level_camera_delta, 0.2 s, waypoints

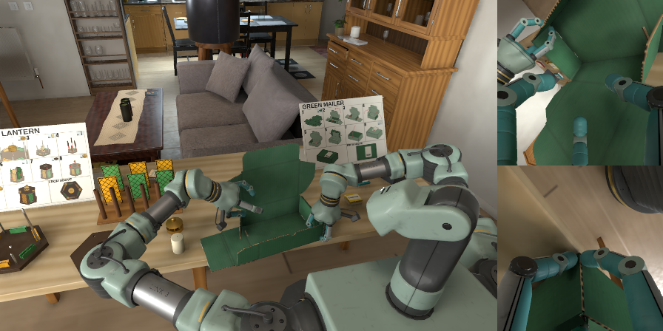R 252 785 747, -4 100 -1, -79 -4 -61, 8, tips 0 -12 144, 11 3 143, -11 5 144. L 15 654 748, 70 62 35, -64 77 -8, 64, tips 0 40 147, 34 -20 147, -35 -20 147. Base. Camera 1605, 1 56 83, 100 -1 0

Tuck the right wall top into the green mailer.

R499501501500500500492t500508496i495499498m506490495 L472505492515512506507t500503500i504498500m496498500 B500500500
